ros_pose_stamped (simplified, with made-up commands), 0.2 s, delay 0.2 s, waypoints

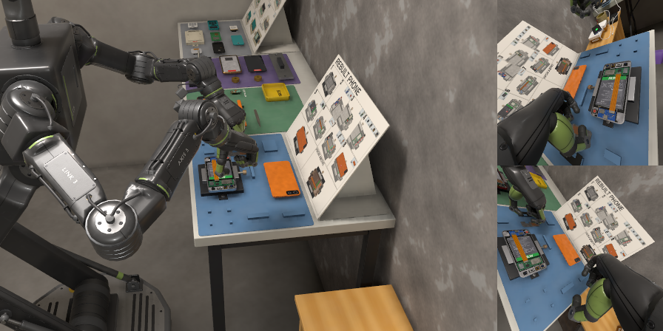R 474 -171 143, 0 0 -100, 86 51 0, 25, tips 17 19 107, 17 74 108, 6 43 74, -10 41 66, -22 40 59. L 479 100 57, 1 -1 -100, -70 71 -1, 14, tips 17 -26 107, 17 -67 108, 6 -44 74, -10 -40 66, -21 -39 59. Base. Camera 372 -1207 868, 10 82 -56, 99 -13 -1
right_pose: {position: {x: 0.4737, y: -0.1706, z: 0.1434}, orientation: {x: 0.495, y: 0.869, z: 0.002, w: 0.001}}
right_gripper: {position: 0.0246}
right_thumb: {thumb_x: 0.0166, thumb_y: 0.0191, thumb_z: 0.1067}
right_index: {index_x: 0.0166, index_y: 0.0740, index_z: 0.1076}
right_middle: {middle_x: 0.0060, middle_y: 0.0434, middle_z: 0.0743}
right_ring: {ring_x: -0.0097, ring_y: 0.0406, ring_z: 0.0660}
right_little: {little_x: -0.0217, little_y: 0.0396, little_z: 0.0591}
left_pose: {position: {x: 0.4787, y: 0.1001, z: 0.0573}, orientation: {x: -0.379, y: 0.925, z: -0.005, w: 0.003}}
left_gripper: {position: 0.0142}
left_thumb: {thumb_x: 0.0171, thumb_y: -0.0263, thumb_z: 0.1066}
left_index: {index_x: 0.0174, index_y: -0.0675, index_z: 0.1081}
left_middle: {middle_x: 0.0064, middle_y: -0.0436, middle_z: 0.0740}
left_ring: {ring_x: -0.0100, ring_y: -0.0405, ring_z: 0.0656}
left_little: {little_x: -0.0213, little_y: -0.0393, little_z: 0.0595}
base: {forward: 0.0000, left: 0.0000, turn_left: 0.000}

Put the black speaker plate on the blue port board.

right_pose: {position: {x: 0.4741, y: -0.1712, z: 0.1427}, orientation: {x: 0.492, y: 0.870, z: 0.001, w: 0.000}}
right_gripper: {position: 0.0249}
right_thumb: {thumb_x: 0.0164, thumb_y: 0.0192, thumb_z: 0.1071}
right_index: {index_x: 0.0166, index_y: 0.0741, index_z: 0.1076}
right_middle: {middle_x: 0.0062, middle_y: 0.0435, middle_z: 0.0738}
right_ring: {ring_x: -0.0097, ring_y: 0.0406, ring_z: 0.0657}
right_little: {little_x: -0.0214, little_y: 0.0397, little_z: 0.0584}
left_pose: {position: {x: 0.4961, y: 0.1317, z: 0.0571}, orientation: {x: -0.239, y: 0.971, z: -0.004, w: 0.001}}
left_gripper: {position: 0.0145}
left_thumb: {thumb_x: 0.0169, thumb_y: -0.0256, thumb_z: 0.1074}
left_middle: {middle_x: 0.0063, middle_y: -0.0437, middle_z: 0.0741}
left_ring: {ring_x: -0.0100, ring_y: -0.0406, ring_z: 0.0657}
left_little: {little_x: -0.0207, little_y: -0.0391, little_z: 0.0588}
base: {forward: -0.0002, left: 0.0002, turn_left: 0.000}
